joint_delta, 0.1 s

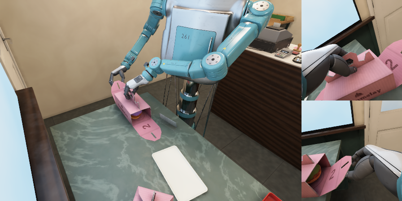R joints -52 31 14 110 -6 -2 104, 258 -392 60, 56 51 -65, 67 -74 0, 27, tips 14 26 124, 21 68 125, 4 68 125. L joints 57 -12 -104 78 10 -59 96, 356 -227 99, 4 -29 -96, -91 39 -16, 3, tips 14 -40 123, 21 -58 126, 4 -57 125. Torso joints 457. Base. Camera 991 259 641, -71 -40 -58, -51 86 3

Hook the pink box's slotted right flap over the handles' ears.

R484526505535520508512499t501500501i500500500m500500500 L496498498493499506501497t502494498i500508497m500504498 B500500500
